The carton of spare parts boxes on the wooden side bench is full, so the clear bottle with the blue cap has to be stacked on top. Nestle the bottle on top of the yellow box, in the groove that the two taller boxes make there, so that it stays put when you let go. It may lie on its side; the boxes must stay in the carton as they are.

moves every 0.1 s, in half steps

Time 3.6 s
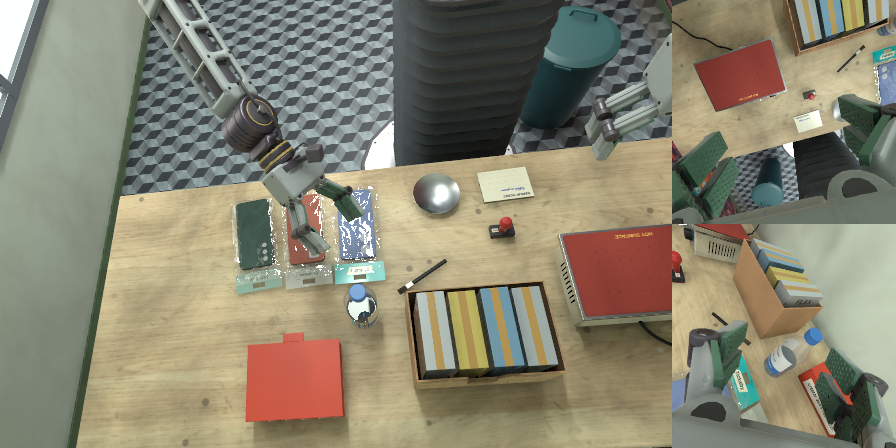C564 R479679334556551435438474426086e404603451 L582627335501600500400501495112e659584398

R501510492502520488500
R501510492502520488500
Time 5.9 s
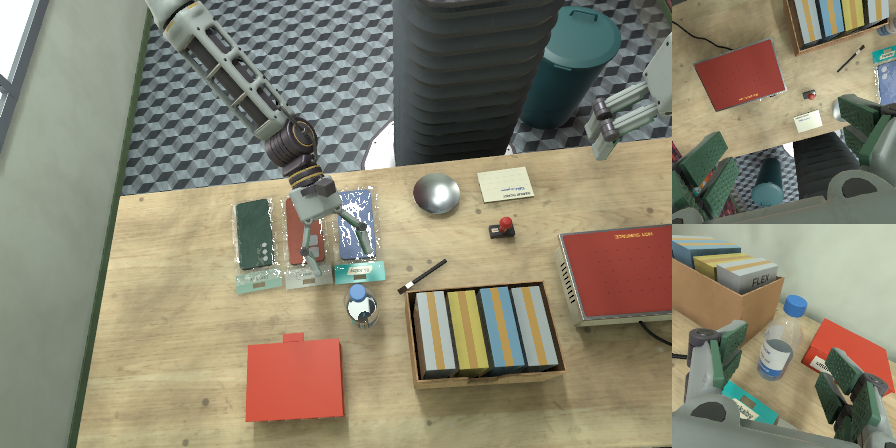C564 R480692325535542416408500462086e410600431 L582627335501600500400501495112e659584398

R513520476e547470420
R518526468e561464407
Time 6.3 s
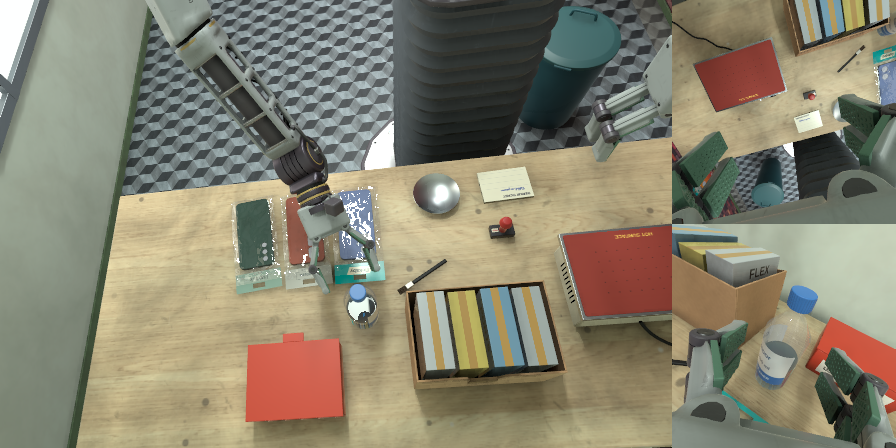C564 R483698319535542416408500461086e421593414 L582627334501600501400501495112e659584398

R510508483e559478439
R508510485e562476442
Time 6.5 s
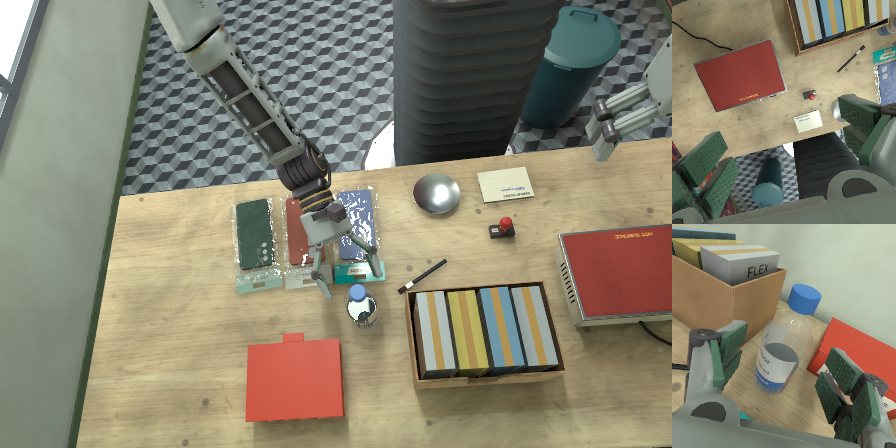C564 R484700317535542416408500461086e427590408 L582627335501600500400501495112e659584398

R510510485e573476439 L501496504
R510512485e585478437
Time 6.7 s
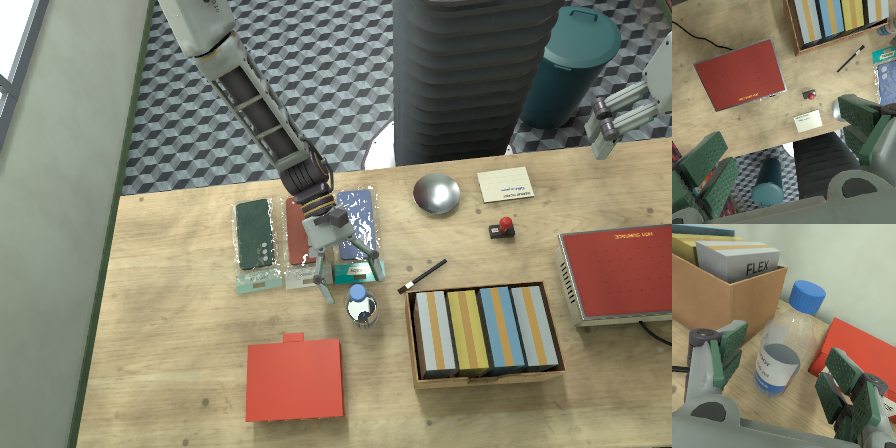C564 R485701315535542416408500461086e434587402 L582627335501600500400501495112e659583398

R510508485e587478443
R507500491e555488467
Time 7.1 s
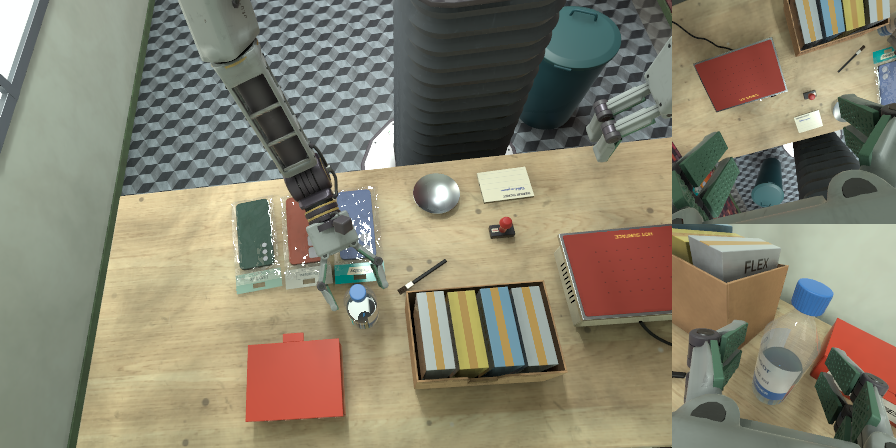C564 R486702313535542416408500462086e446584395 L583627334500600501400501495112e659584398

R499496504500500500500
hold
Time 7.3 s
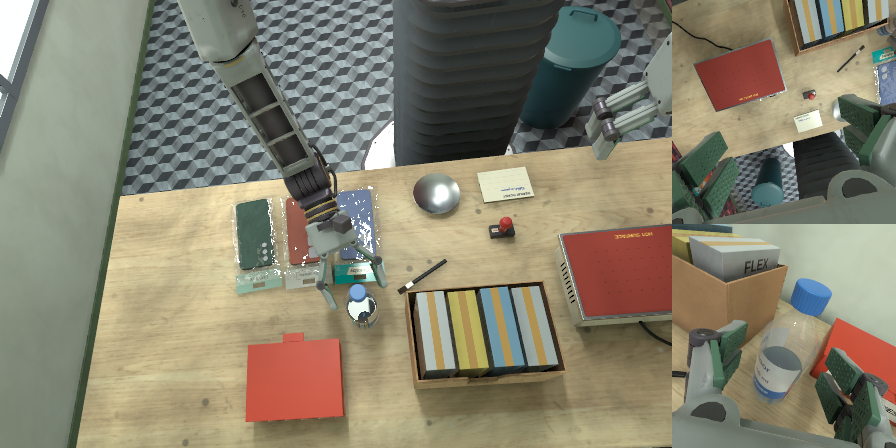C564 R485702313535542416408500462086e445584395 L582627335501600500400501495112e659584398

hold
R503502494509500505500e500500500
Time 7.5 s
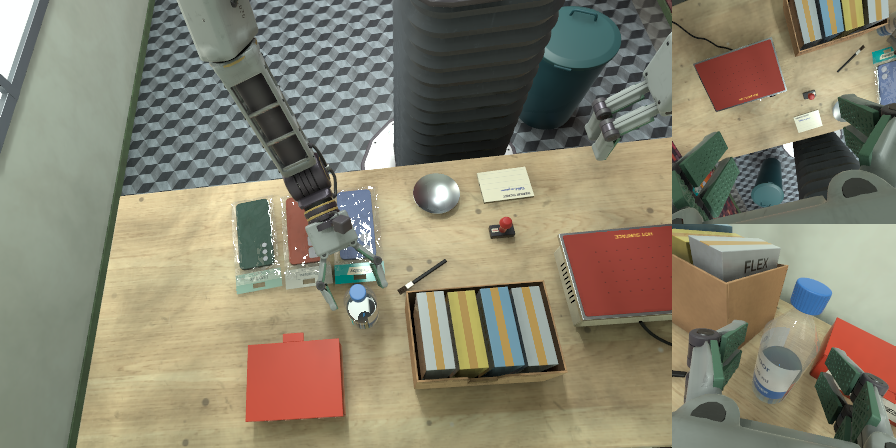C564 R485703313535543417408500462086e445584395 L582627335501600500400501495112e659584398

R504508488517500508500e495498503
R504508486517500506500e498504500
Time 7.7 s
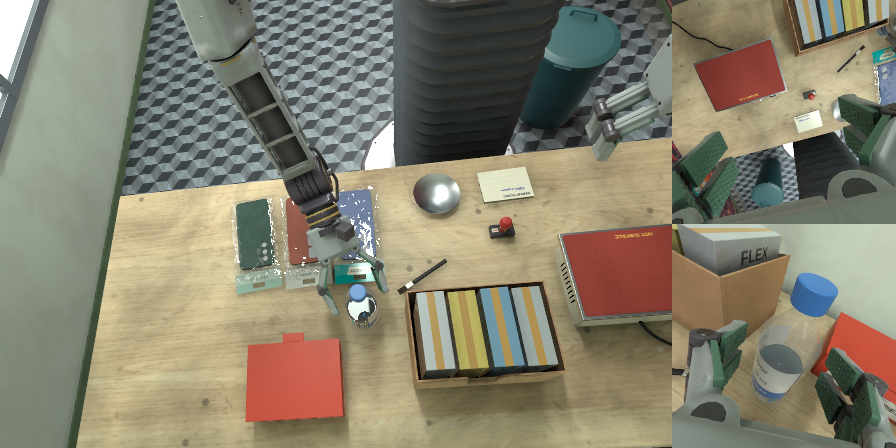C564 R486704311533550420408500462086e445584395 L582627334501600500400501495112e659584398

R505508491513500506460e503506496
R503504494508500503460e500506498
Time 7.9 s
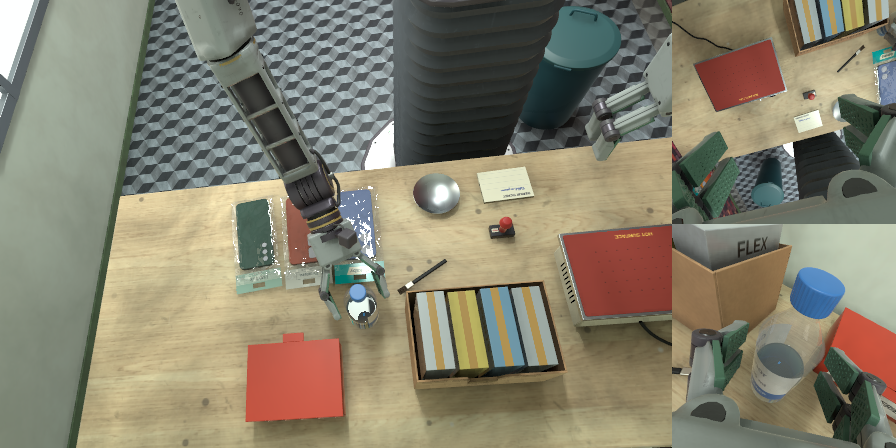C564 R486705310532554422408500461078e445584395 L582627335501600500400501495112e659584398

R502498498502500500460e498510498
R502496502500500500460e500506498
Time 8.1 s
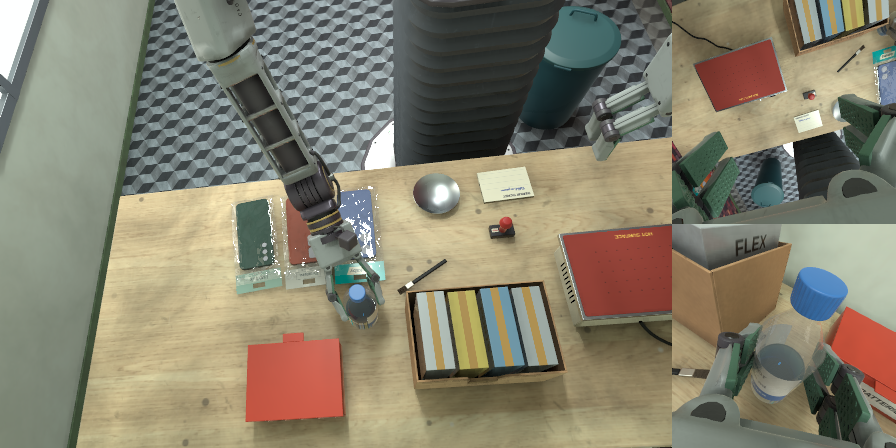C564 R486705310532554423408500462059e444584395 L582627335501600500400501495112e659584398

R502496502500500500490e500506498
R502496502500500500490e500506498
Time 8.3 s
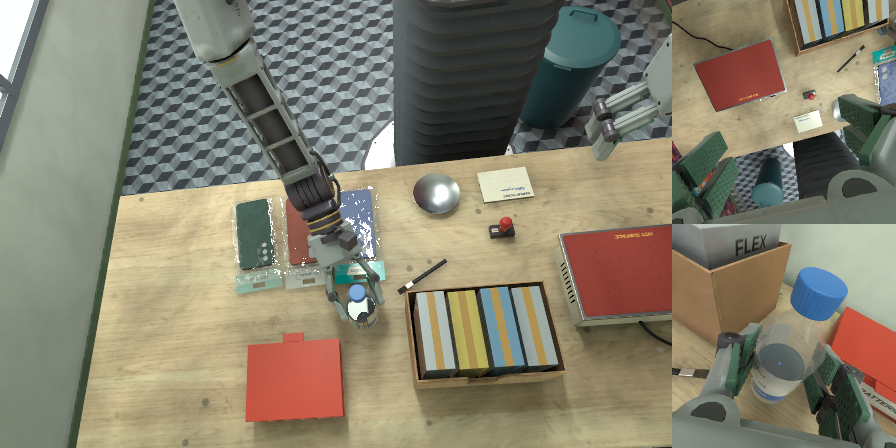C564 R486705309532555423408500462059e444584396 L582627335501600500400501495112e659584398

R502496502500500500490e503506496
Re503506496
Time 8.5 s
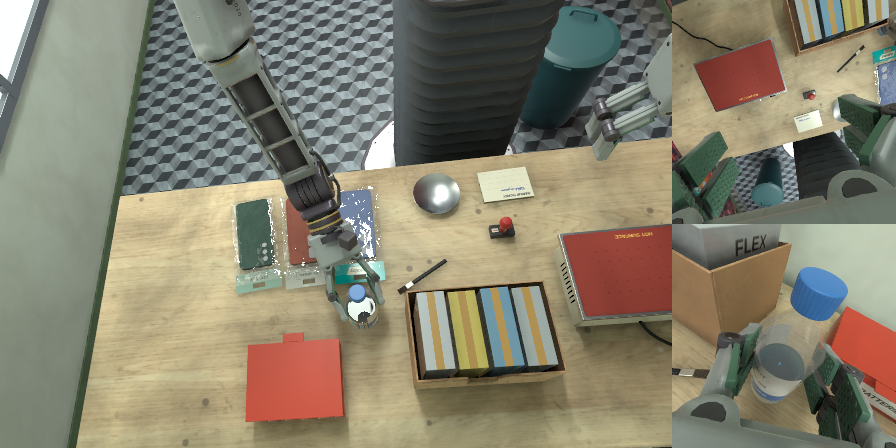C564 R486705309532555423408500462059e444584396 L582627335501600500400501495112e659584398

hold
hold
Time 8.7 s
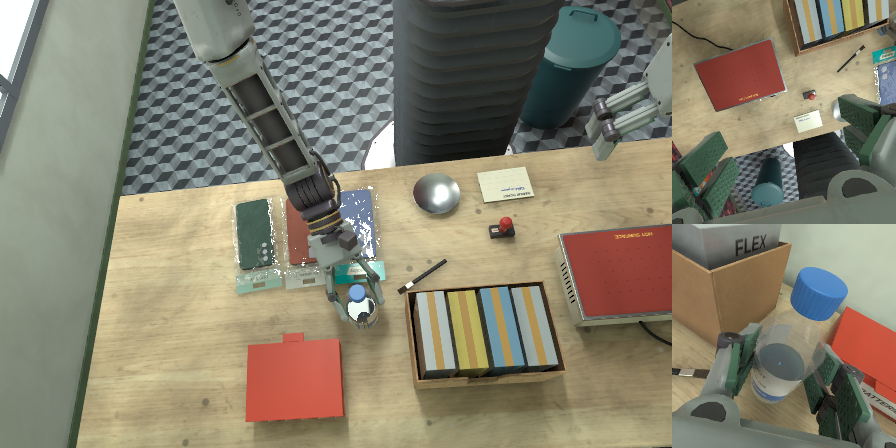C564 R486705309532555423408500462059e444584396 L582627335501600500400501495112e659584398

R502478502e489496509
R501456504e470488524
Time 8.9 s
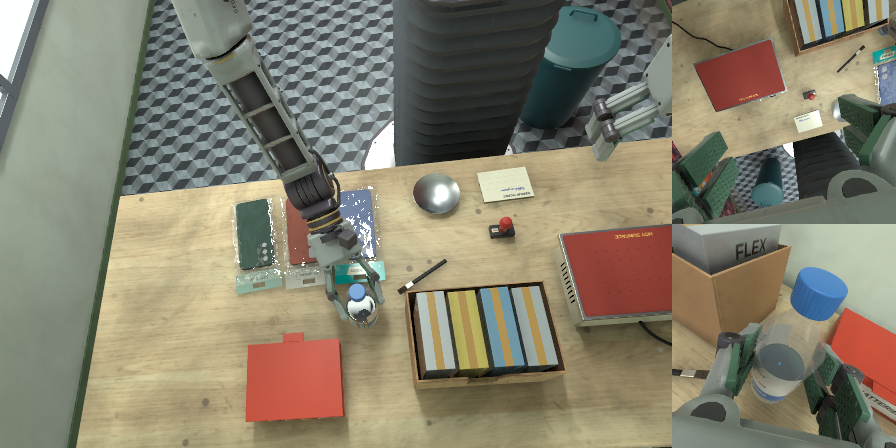C564 R486703309532555423408500462059e443584397 L582627334501600501400501495112e659584398

R503430506e454478542
R505414511e450470552
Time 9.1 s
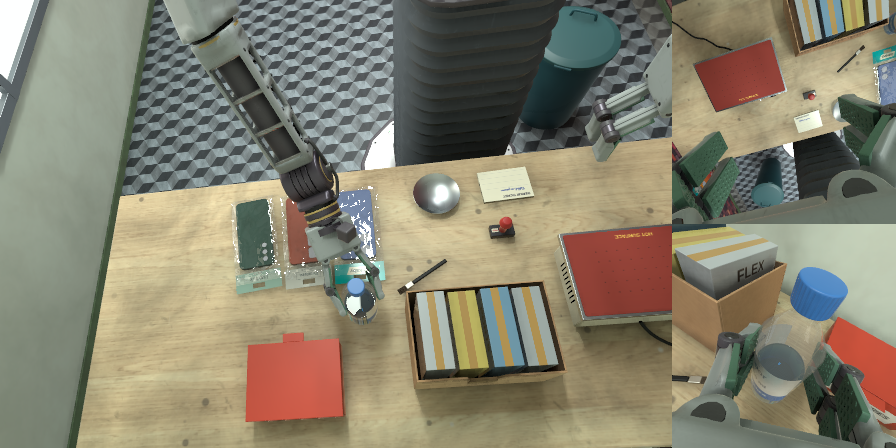C564 R486695310532555423408500462059e438581401 L582627334501600501400501495112e659584398

R508404513e469456546
R512402518e482448544
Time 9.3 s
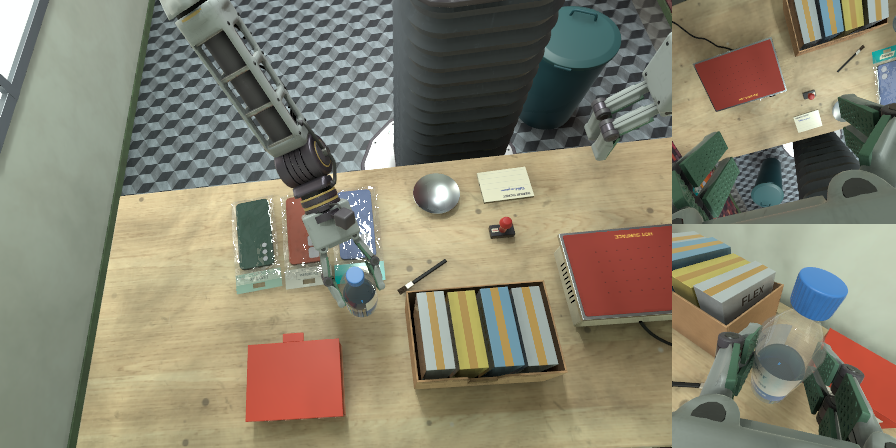C564 R487685312533555423408501461059e434575407 L582627335501600500400501495112e659584398

R513406522e490448543
R517406525e492448545
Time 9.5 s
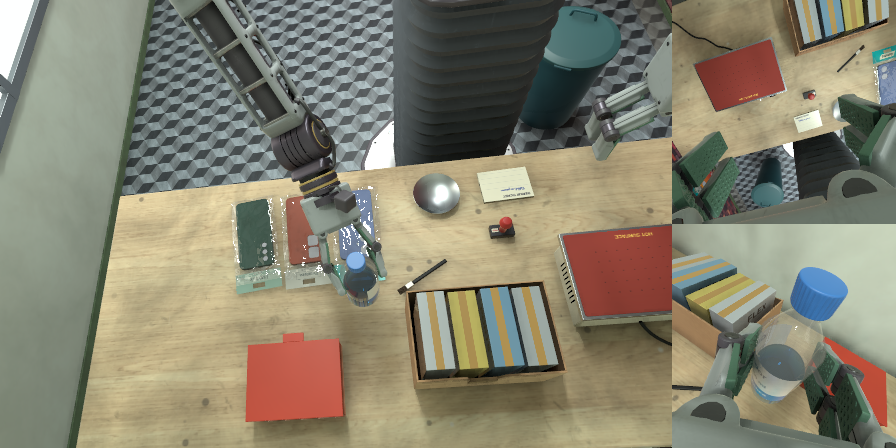C564 R488675314532555423408501462059e432569413 L582627335501600500400501495112e659584398

R518408531e498446546
R519410535e502446545
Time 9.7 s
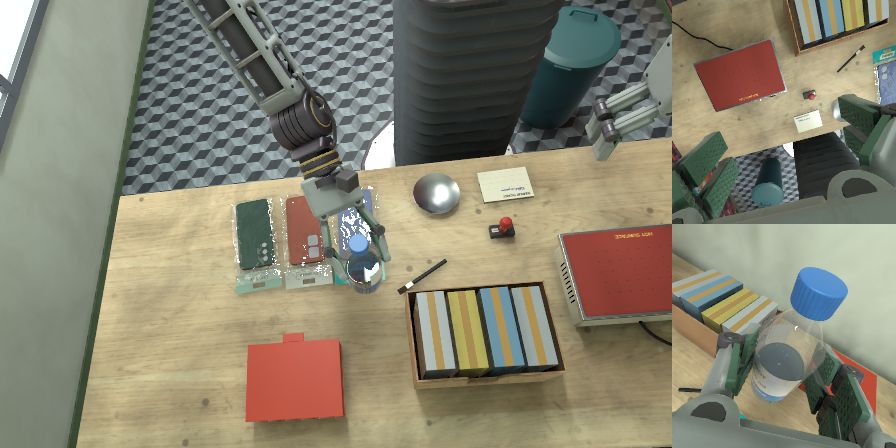C564 R490666317533555423408501461059e432562418 L582627334501600501400501495112e659584398

R519422535e504454541
R518434531e512458532
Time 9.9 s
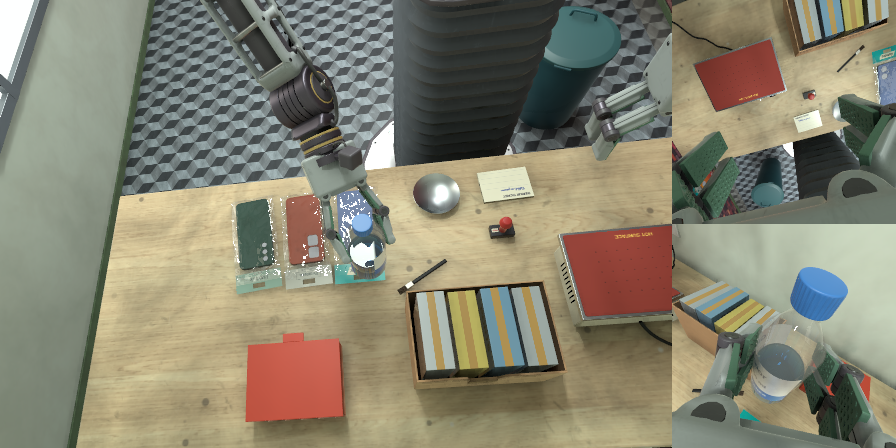C564 R492658321533555423408501461059e432557424 L582627335501600500400501495112e659583398

R511462520e512476516
Re506494499
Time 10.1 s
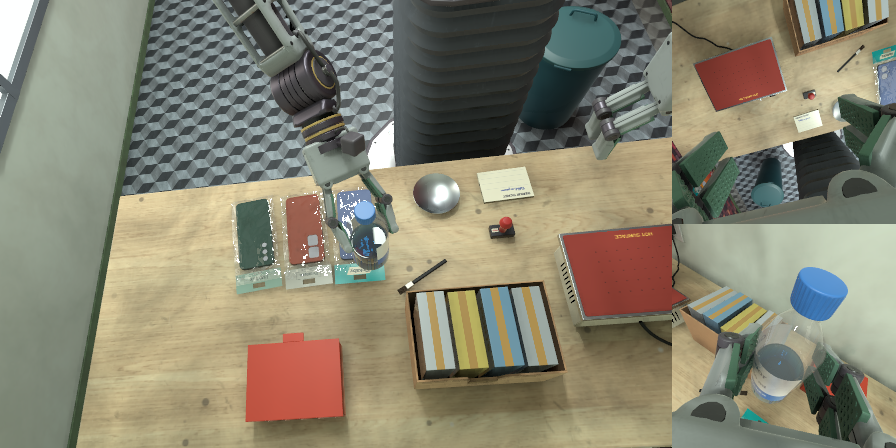C564 R493655323533555423408500461059e433553427 L582627335501600500400501495112e659584398

hold
hold
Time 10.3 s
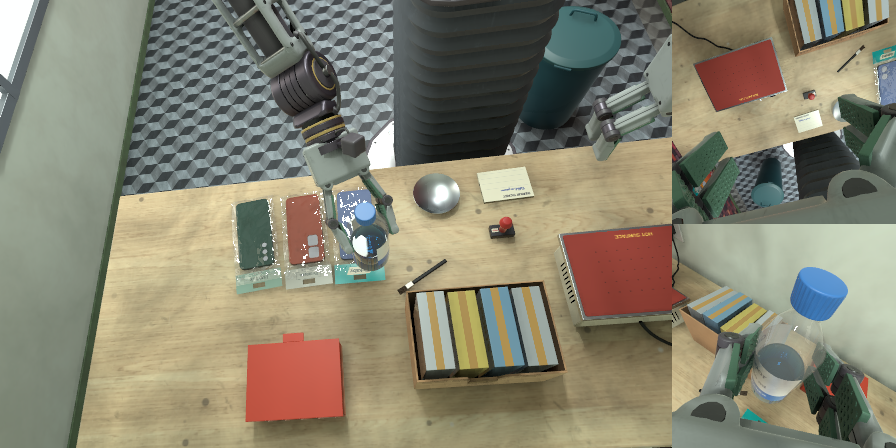C564 R493655322533555423408501461059e433553427 L582627334501600500400501495112e659584398

hold
hold
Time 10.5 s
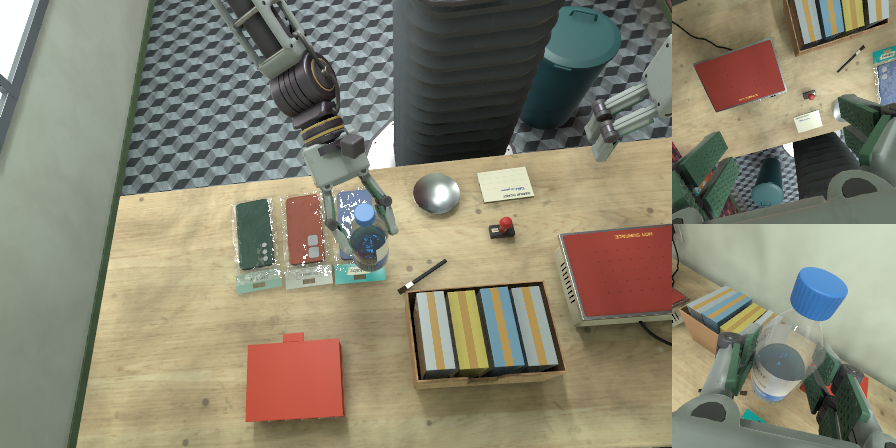C564 R493656322533555423408501461059e433553427 L582627334501600501400501495112e659584398

R503494506
R503494506
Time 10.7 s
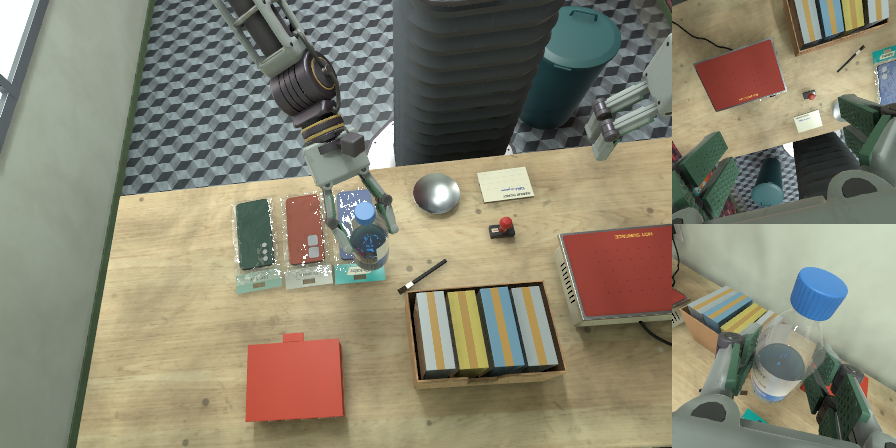C564 R493655323533555423408501461059e433553427 L582627335501600500400501495112e659583398

hold
hold
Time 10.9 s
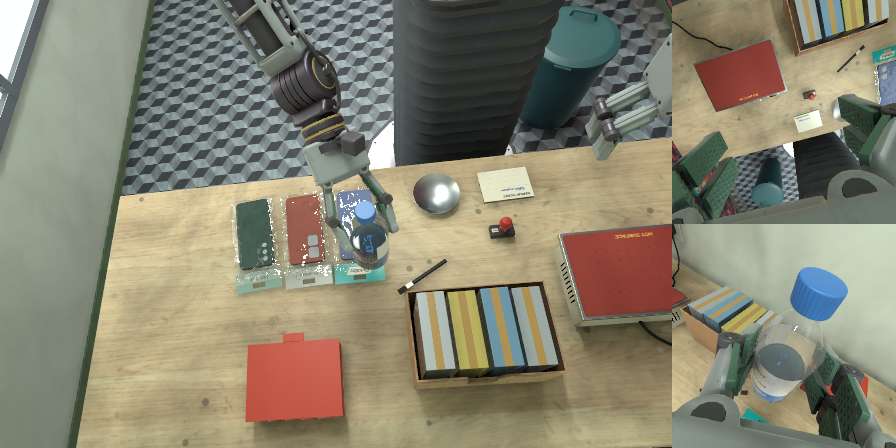C564 R493655323533555423408500461059e433553427 L582627335501600500400501495112e659583398

hold
R502494502
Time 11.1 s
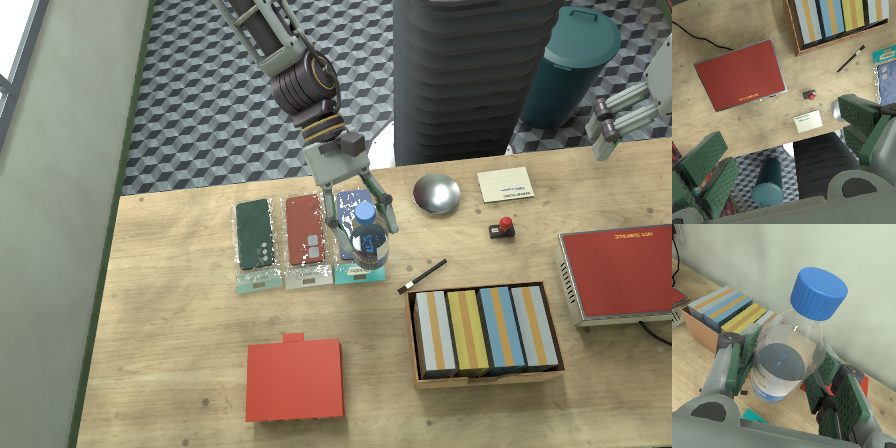C564 R493655323533555423408501461059e433553427 L582627334501600500400501495112e659584398

R500492502
R498490502
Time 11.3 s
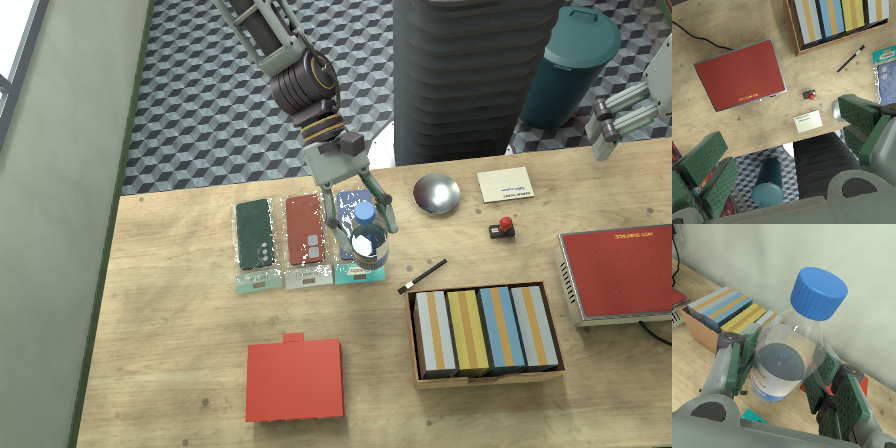C564 R493655322533555423408501461059e433553427 L582627334501600500400501495112e659584398

R494488501
R492486501
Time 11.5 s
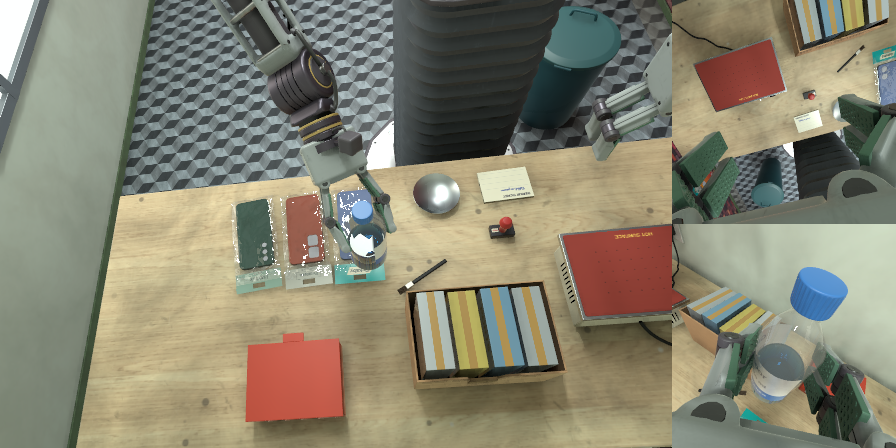C564 R492654322533555423408500461059e433553428 L582627335501600500400501495112e659584398

R490484503
R488484502500498502500
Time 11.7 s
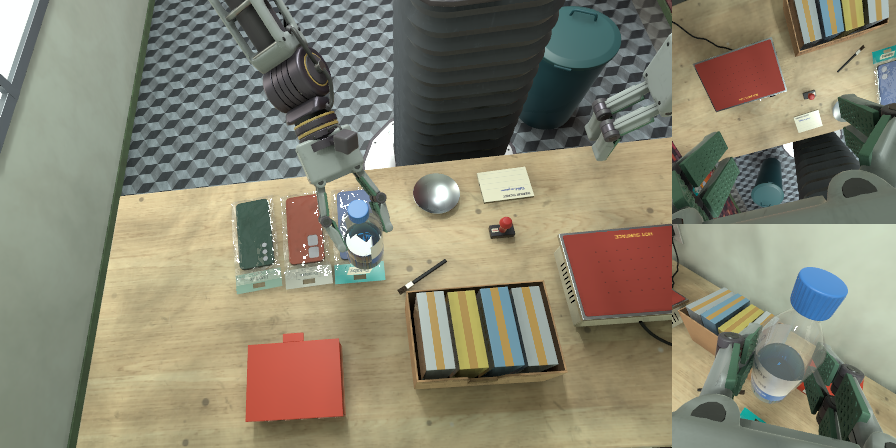C564 R491653322533555423408500461059e432552429 L582627335501600500400501495112e659584398

R488480502
R486478500
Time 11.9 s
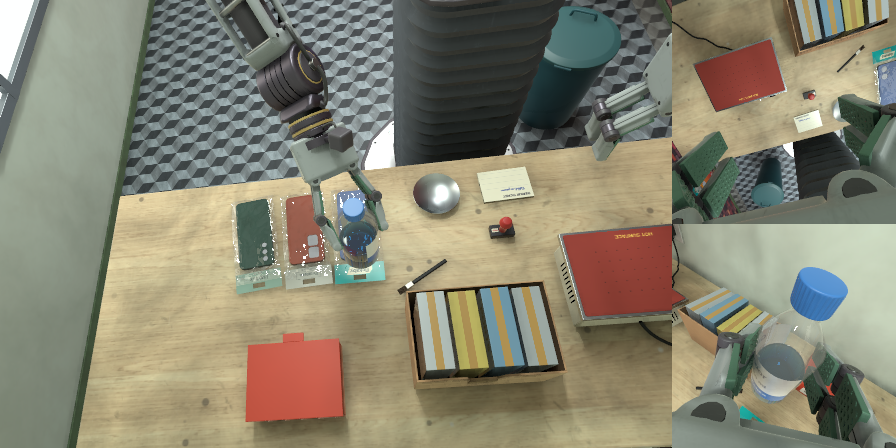C564 R489651322533555423408500460059e431552431 L582627335501600500400501495112e659584398

R482476502500498500500
R480476501
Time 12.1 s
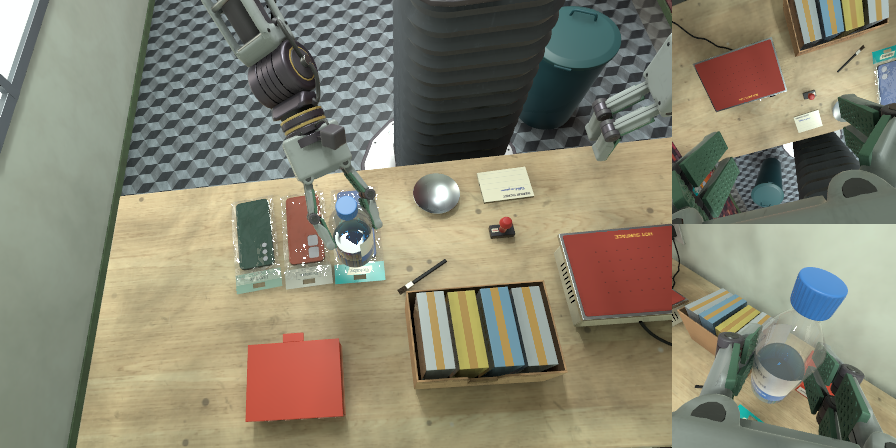C564 R487649322534555424409500460059e430552434 L582627335501600500400501495112e659584398

R477474503498498500500e489504519
R475474505498498500500e487504520
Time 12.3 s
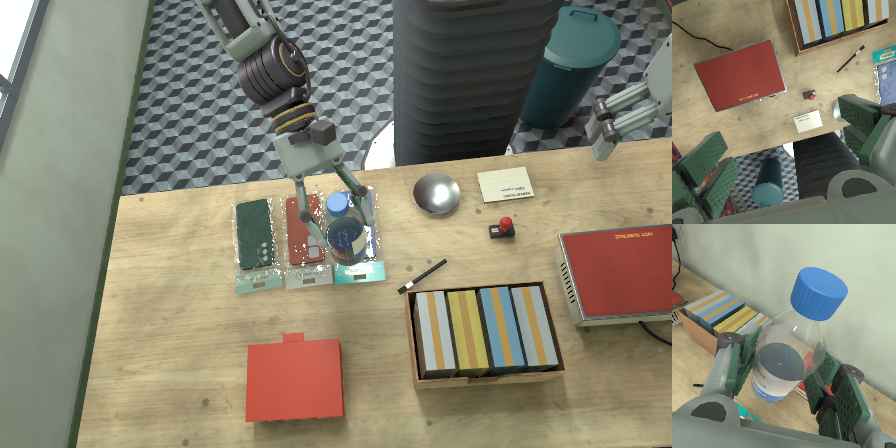C564 R484647322534554424409500459059e428552436 L582627335501600500400501495112e659584398

R473472504500496500500e483508522
R473472506500496500500e479512523
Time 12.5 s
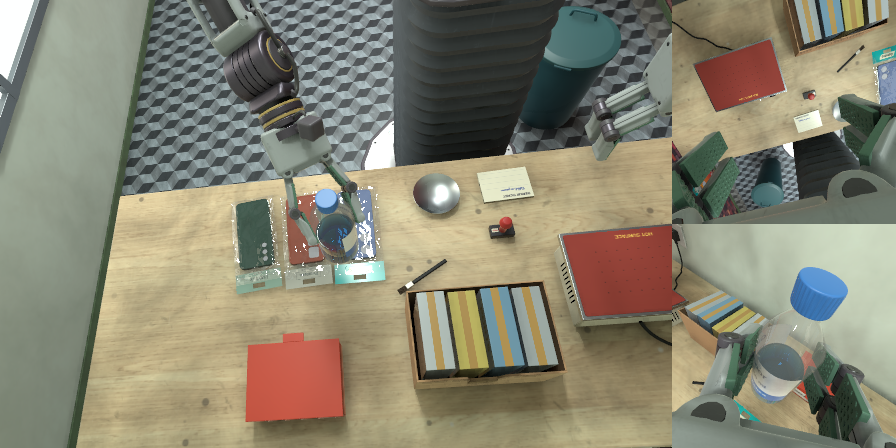C564 R481644322536555424410500457059e426552440 L582627335500600500400501495112e659584398

R473476508500494500500e474518525
R474478511500494500500
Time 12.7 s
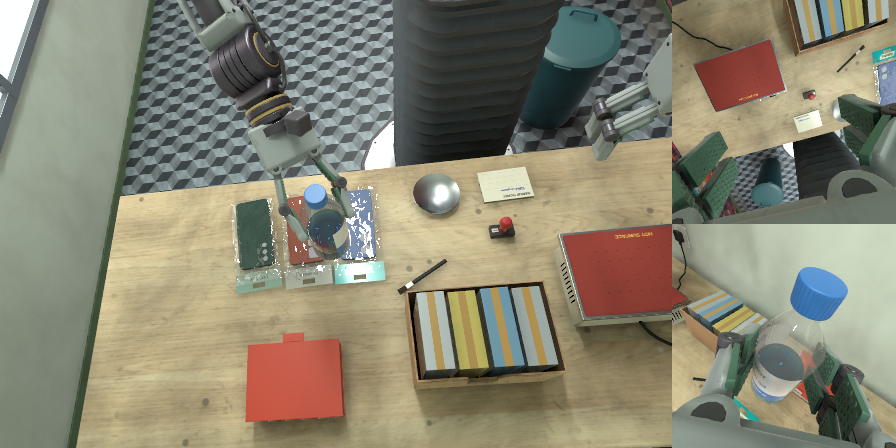C564 R478642323538555425411500455059e423554444 L582627335501600500400501495112e659584398

R476480511500494500500
R480486513500492500500
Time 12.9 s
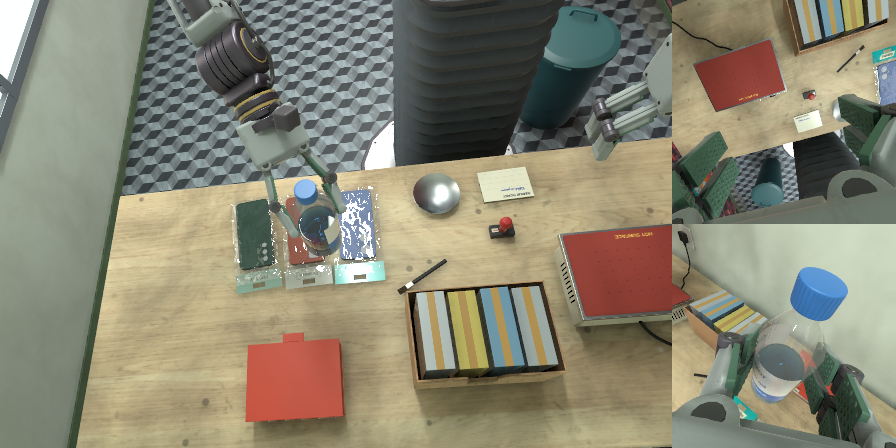C564 R475640324540555426412501453059e420557447 L582627335501600500400501495112e659584398

R486490512500492500500e465546519
R492494511500492500500
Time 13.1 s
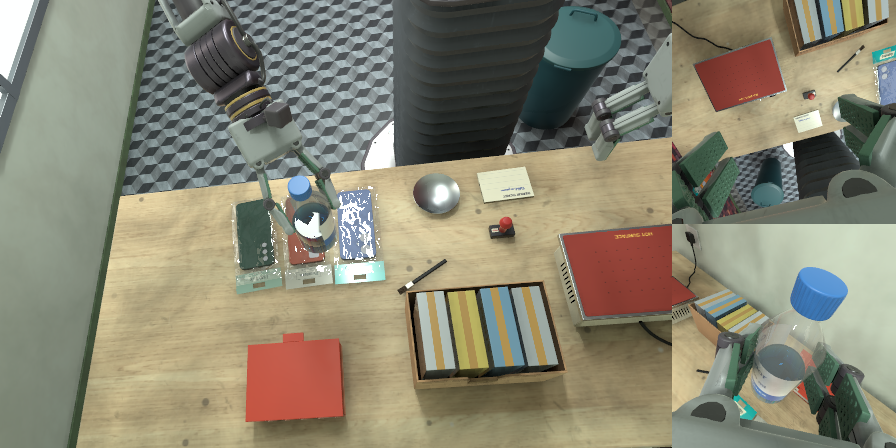C564 R474640325542555428413500450059e416561450 L582627335501600500400501495112e659584398

R497498510498492500500
R501500510498492500500e473552506
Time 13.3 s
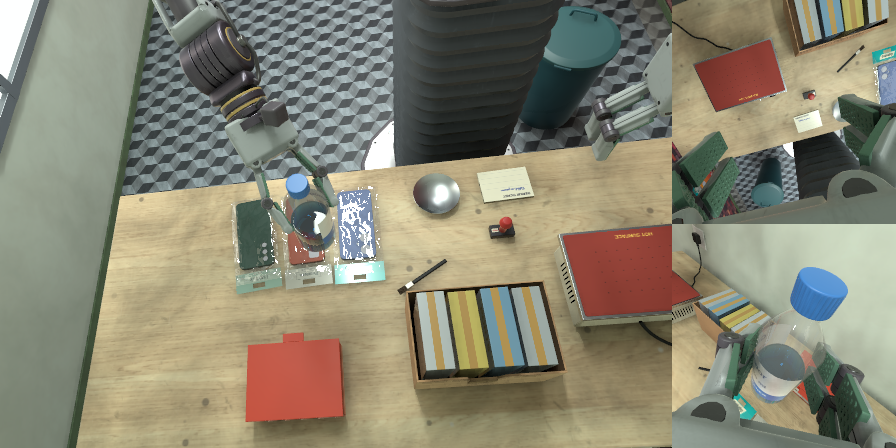C564 R473640326544554429415500447059e413566452 L582627335501600500400501495112e659584398

R505500509500494500500e473556504
R505498507500494500500e475558503
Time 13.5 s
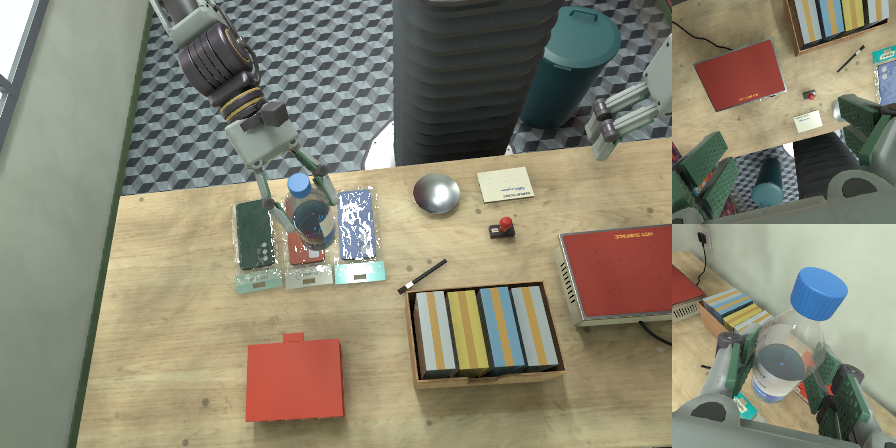C564 R474641326546554430416500445059e410572454 L582627335501600500400501495112e659584398

R505500507e478560501
R507500505500496500500e478564501
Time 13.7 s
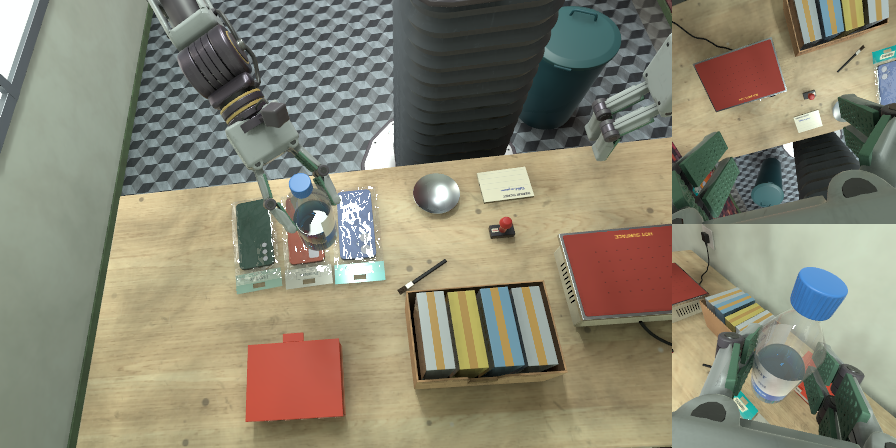C564 R474641326547555431417500444059e408578455 L582627335501600500400501495112e659584398

R507498505500496500500e480564501
R505500505500496500500e482568500
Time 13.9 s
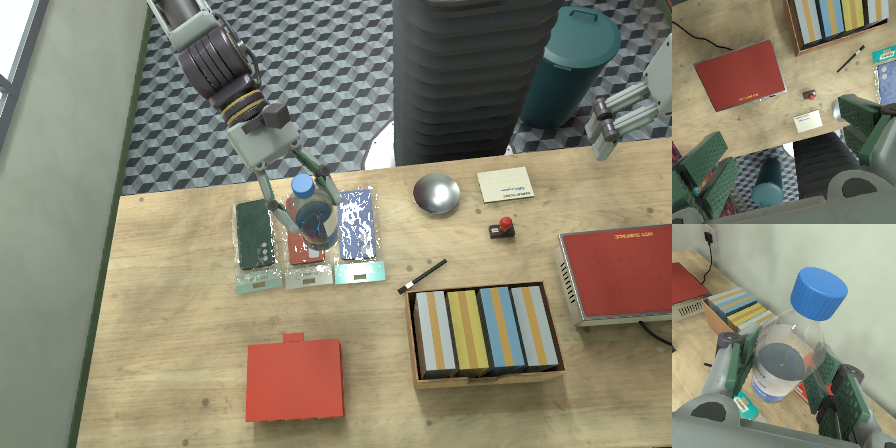C564 R474642326548555431418500443059e406584455 L582627335501600500400501495112e659584398

R507500505e486568498
R507498507498496500500e488572500
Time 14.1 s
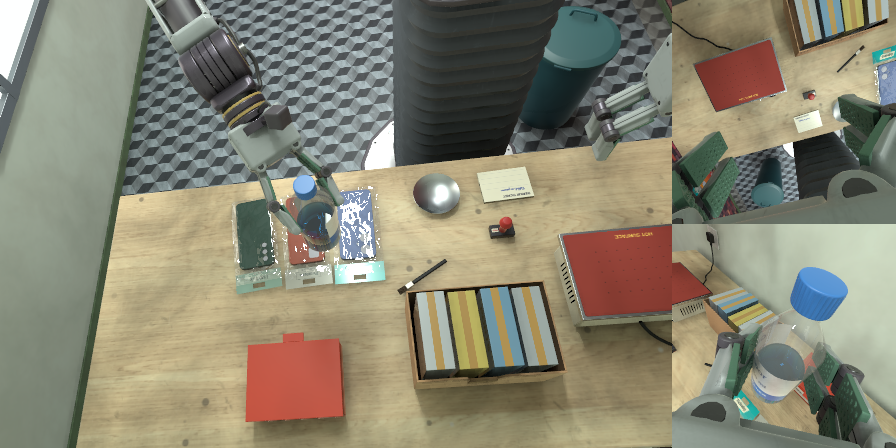C564 R475642326549555432418500442059e404591455 L582627335501600500400501495112e659584398

R507498507e492570497
R505496507500498500500e494566497
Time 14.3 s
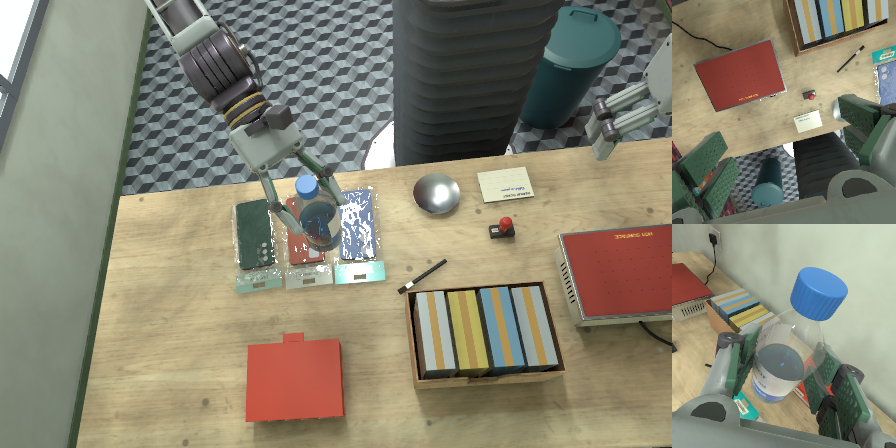C564 R476642326550554432419500441059e403597456 L582627335501600500400501495112e659584398

R505502509500498500500e494568497
R507498507498496500500
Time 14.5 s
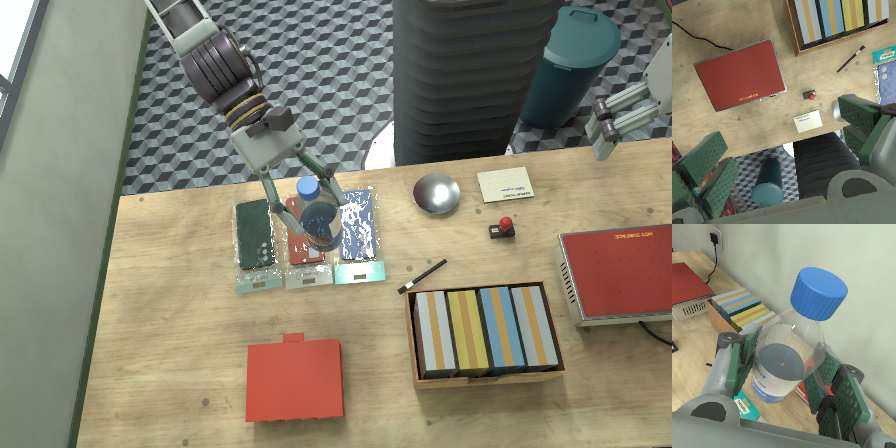C564 R476642326550554433420500440059e403603456 L582627335501600500400501495112e659584398

R509500507500496500500
R507500507e501538492
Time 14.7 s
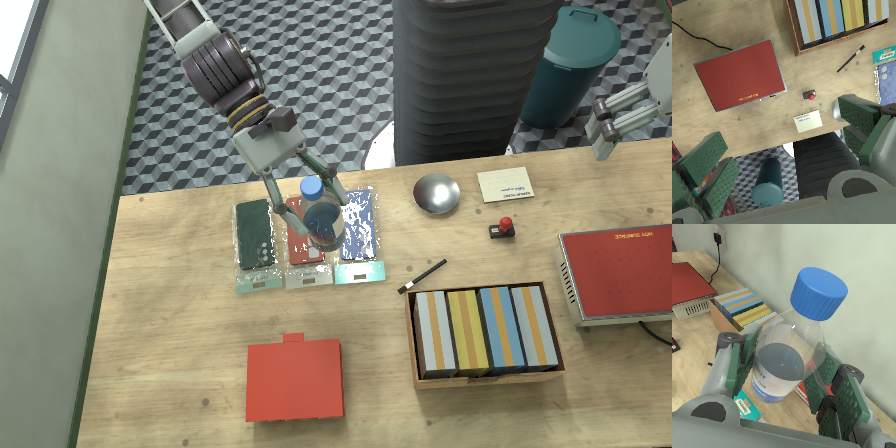C564 R477643326551554434421500439059e403607455 L582627335501600500400501495112e659584398

R507498507500498500500e501526494
R509498505498496500500e504528488
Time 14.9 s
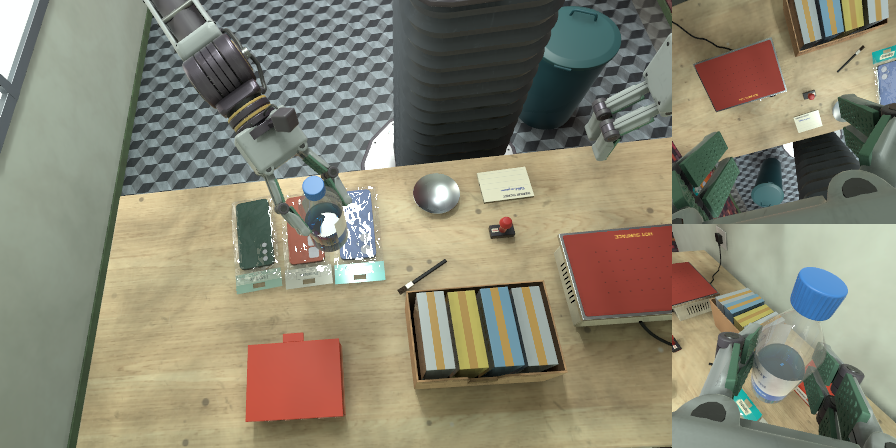C564 R478643326552554434421500438059e403608455 L582627335501600500400501495112e659584398

R511500506500496500500e504532486
R514500504500496500500e504530484
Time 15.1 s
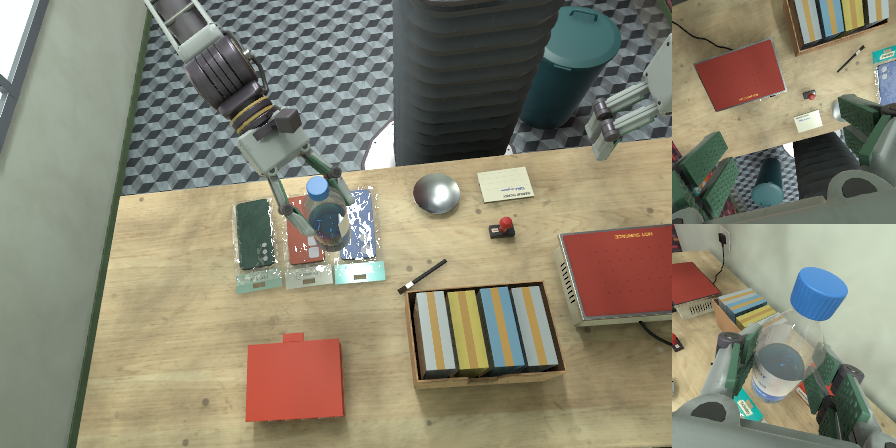C564 R479644326553555435422500437059e403610454 L582627335501600500400501495112e659584398

R516500502500494500500e504528482
R520502503498494500500
